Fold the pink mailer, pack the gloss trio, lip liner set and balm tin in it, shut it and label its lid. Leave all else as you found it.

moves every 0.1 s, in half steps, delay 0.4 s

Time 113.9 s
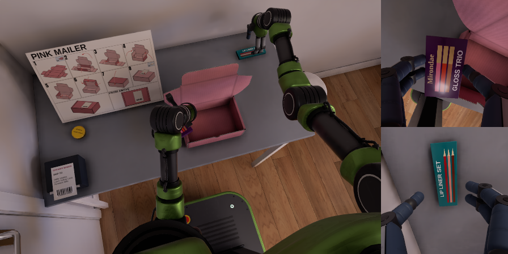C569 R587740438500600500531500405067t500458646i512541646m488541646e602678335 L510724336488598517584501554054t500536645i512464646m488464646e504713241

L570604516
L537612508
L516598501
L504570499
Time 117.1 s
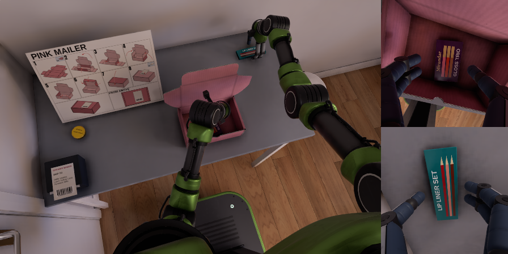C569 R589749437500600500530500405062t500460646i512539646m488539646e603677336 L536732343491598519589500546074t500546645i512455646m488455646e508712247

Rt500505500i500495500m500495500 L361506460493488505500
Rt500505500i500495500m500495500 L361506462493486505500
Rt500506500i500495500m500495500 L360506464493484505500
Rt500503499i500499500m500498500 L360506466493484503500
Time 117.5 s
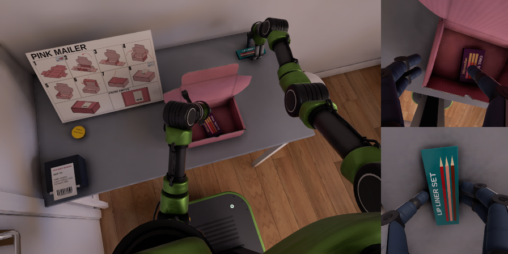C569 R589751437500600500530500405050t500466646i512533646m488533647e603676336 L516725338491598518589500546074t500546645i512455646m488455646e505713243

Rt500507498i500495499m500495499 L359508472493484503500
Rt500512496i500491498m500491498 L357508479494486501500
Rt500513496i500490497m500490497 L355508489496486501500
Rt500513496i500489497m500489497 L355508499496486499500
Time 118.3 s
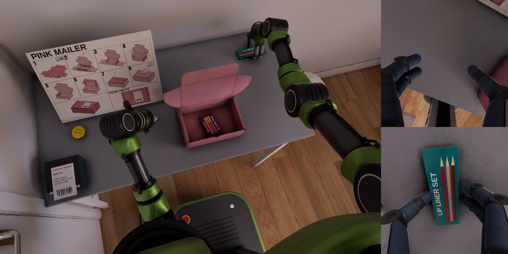C569 R589751437500600500530500405040t500472645i512529647m488529647e603676336 L470728328487599510581504559074t500546645i512455646m488455646e498712243

L357508510503488496500
L359510512505488497500
L363514511504490499500
L374522509504492499500
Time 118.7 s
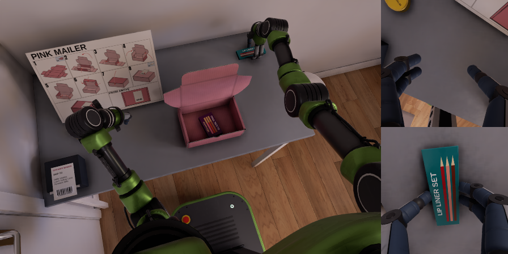C569 R589751437500600500530500405040t500472645i512529646m488529646e603676336 L447729329489599508576504565074t500546645i512455646m488455646e488710251

L399538506
L430550504
L461542502
hold
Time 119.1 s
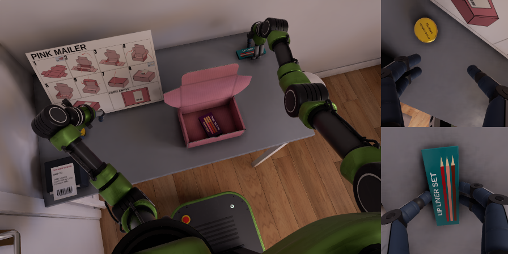C569 R589751437500600500530500405040t500472645i512529646m488529646e603676336 L424731331491599509572501569074t500546645i512455646m488455646e476705258

hold
hold
hold
hold
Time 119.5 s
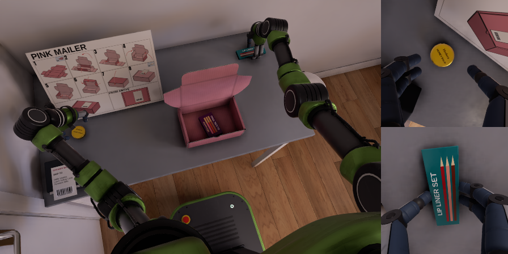C569 R589751437500600500530500405040t500472645i512529646m488529646e603676336 L409738332491599510570499571074t500546645i512455646m488455646e468701261

hold
R501496496
L502496498
R503496496
hold
L502498500
hold
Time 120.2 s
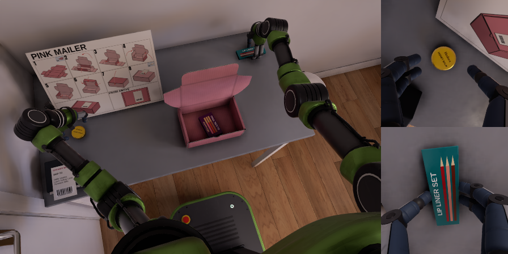C569 R589751437500600500530500405040t500472645i512529646m488529646e603676336 L409739333490599510570500571074t500546645i512455646m488455646e468701261

hold
R501462494
R503426484
R508398461500498500500
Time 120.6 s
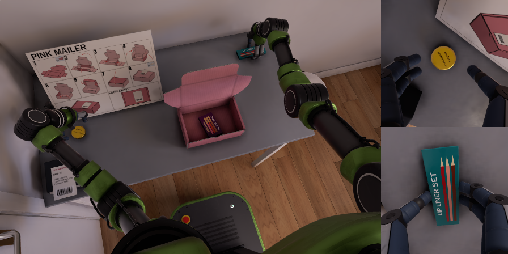C569 R589751437500600500530500405040t500472645i512529646m488529646e603676336 L409739333490599510570500571074t500546645i512455646m488455646e468701261

R514392431500496500500
R521414396500488500500
R524438370500480500500
R527464355498472500500
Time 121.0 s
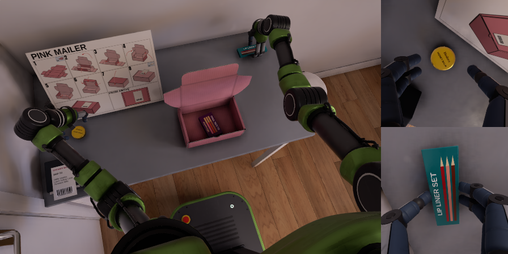C569 R589745436500600500530500405040t500472645i512529646m488529646e603679334 L409739333490599510570500571074t500546645i512455646m488455646e468701261

R528478349498470502500
R531484347498470502500
R531486347498470502500
R529486347498470500500
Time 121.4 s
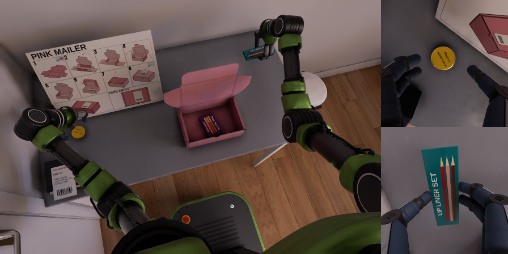C569 R592731420500600501536501407040t500472645i512529646m488529646e606692321 L409739333491599510570500571074t500546645i512455646m488455646e468701261

R527486346496468499500
R519488347496468499500
R504488350498468500500
R470488363498470500500
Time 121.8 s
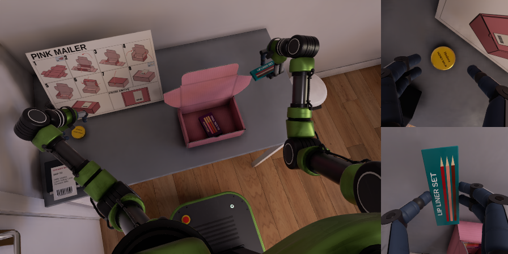C569 R597728396499600501551502414040t500472645i512529646m488529646e609704302 L409739333490599510570500571074t500546645i512455646m488455646e468701261

R433488378498470500500
R397488406498470500500
R373492430498470500500
R360492447498472500500
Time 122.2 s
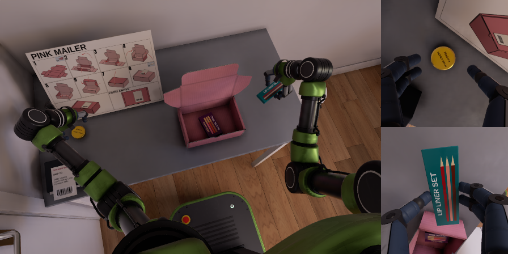C569 R599726372500600501565501424040t500472645i512529646m488529646e611711284 L409739333490599510570500571074t500546645i512455646m488455646e467701261

R354494456498476500500
R351494460
R351496462500492502500
R355508462
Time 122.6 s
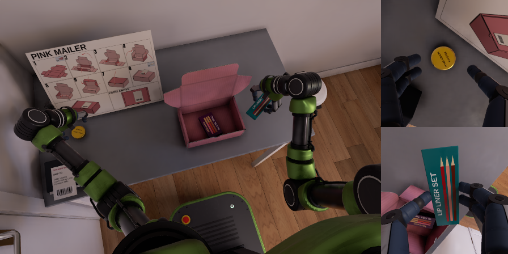C569 R586725357500600501576500435040t500472645i512529646m488529646e609713272 L409739333490599510570500571074t500546645i512455646m488455646e467701261

R363528462
R388560469
R419586478 L502498498
R454596487
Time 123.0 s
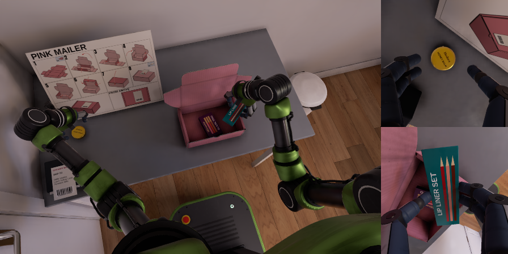C569 R559724350501600500582499443040t500472645i512529646m488529646e605713273 L409739333490599510570500571074t500546645i512455646m488455646e468701261

R479590494
R495570497
R500550498t500509498i500491498m500491498
R502528498t500503500i500497500m500497500
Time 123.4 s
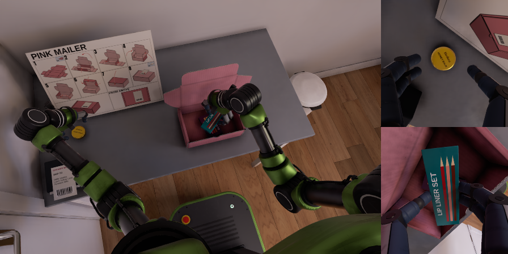C569 R541733345501600500582499443040t500472645i512529646m488529646e602712273 L409739333491599510570500571074t500546645i512455646m488455646e468701261

Rt500499500i500501500m500501500
Rt500498500i500502500m500502500
Rt500497500i500503500m500503500
Rt500496500i500504500m500504500
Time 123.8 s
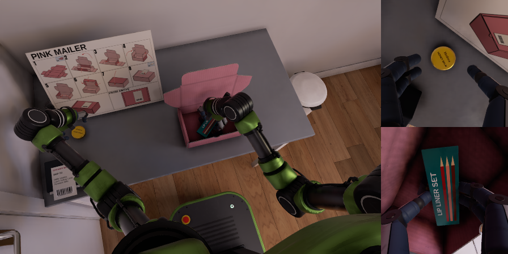C569 R539745345500600500582500443040t500472645i512529646m488529646e604713270 L409739333490599510570500571074t500546645i512455646m488455646e468701261

Rt500494500i500505500m500505500
hold
R502500498
hold
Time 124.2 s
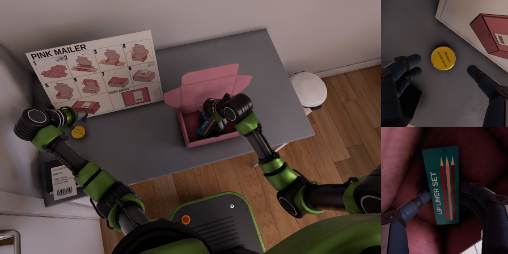C569 R539746345500600500582500443046t500469645i512531647m488531647e605713269 L409739333491599510570500571074t500546645i512455646m488455646e468701261

hold
hold
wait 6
R502500500
hold
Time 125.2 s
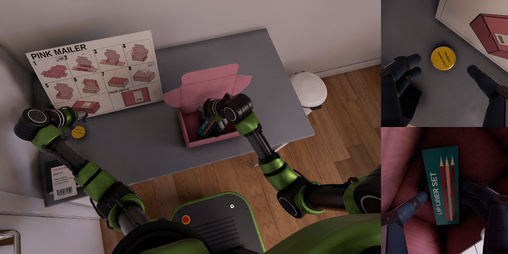C569 R539746345500600500582500443055t500463645i512535647m488536647e605713269 L409739333491599510570500571074t500546645i512455646m488455646e468701261

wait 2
R505466497 L498522502
R509430494 L493546505
R519394496 L493556505
R535378501t500504500i500496500m500496500 L498550502t500495500i500504500m500505500
R555374511t500512500i500488500m500488500 L500538498t500494500i500505500
R573380521500498498500t500504500i500497500m500497500 L502528498i500505500m500505500
R586396528509486494500t500502500i500498500m500498500 L502516498t500495500i500505500m500505500
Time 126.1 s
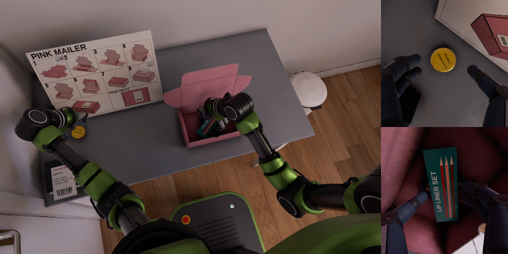C569 R539742345500600500582500443055t500463645i512535647m488536647e604713270 L408742333491599510570500571074t500546645i512455646m488455646e467700261

R592414531521472486500t500501500i500499500m500499500 Lt500495500i500505500m500505500
R577440524540448473500t500507499i500494499m500494499 Lt500495500i500505500m500505500
R558460516557426462500t500503500i500497500m500496500 Lt500495500i500505500m500505500
R541476508566412454500t500502500i500498500m500497500 Lt500495500i500505500m500505500
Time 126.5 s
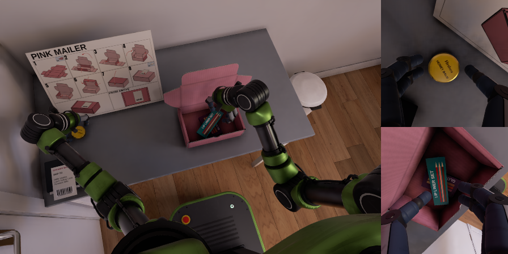C569 R546722346500600501582501443041t500471645i512528647m488529647e602712275 L408750333491599510570500571065t500541645i512459646m488459646e467701261

R536480505573408451500t500507499i500494499m500494499 Lt500495500i500505500m500505500
R536484505573406450500t500502500i500498500m500498500 Lt500495500i500505500m500505500
R537484508576406448500t500506499i500495499m500495499 Lt500501500i500505500m500500501
R539486508576406446500t500497501i500501501m500501501 Lt500501500i500505500
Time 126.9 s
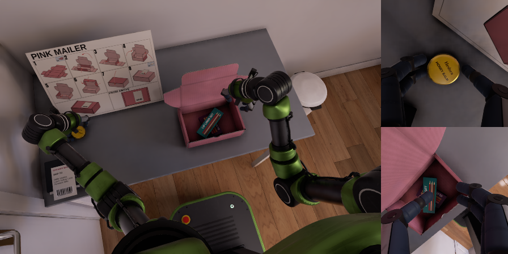C569 R559711351509598520593499464035t500474645i512526646m488526646e603712276 L408751334490599510570500571054t500536645i512464646m488464646e467701261

R539486508576408446500 Li500505500
R539486508575408444500 Li500501500m500501499
R539486510575410444500m500501500 Lt500494499i500503499m500505499
R540486512575410442500 Lt500488498i500506498m500509498
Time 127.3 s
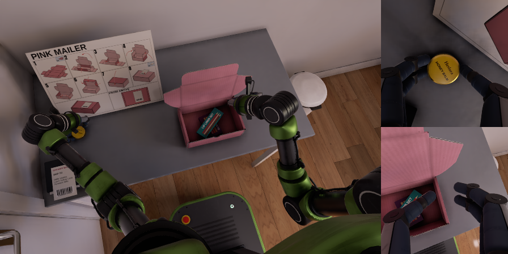C569 R565708353512577563596476511028t500478645i512523646m488522646e610713262 L408751333490599510570500571047t500532645i512470647m488467647e467701261

R540486514575410442500 Lt500486497i500509498m500510498
R542486517575410440500 Li500509498m500510498
R540486516576412438500 Lt500487497i500510498m500512498
R541486519576412436500
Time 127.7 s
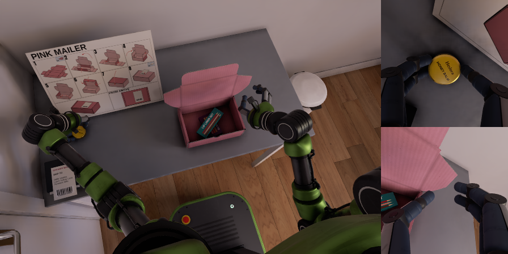C569 R571705356490543590569439538032t500475646i512524647m488523647e618711243 L408751333490599510570500571046t500533645i512472647m488468647e467701261

R539486520576414436500
R540486524577414434500
R538486526575416433500
R537488528573416431500
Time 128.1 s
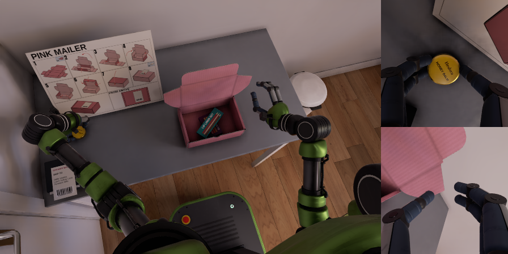C569 R577702359453515587525408529032t500475646i512524647m488524647e612710236 L408751333490599510570500571043t500531645i512472646m488468646e467701261

R533488529573418429500
R528492532574418427500
R522496533569422430500
R515498526549444449500
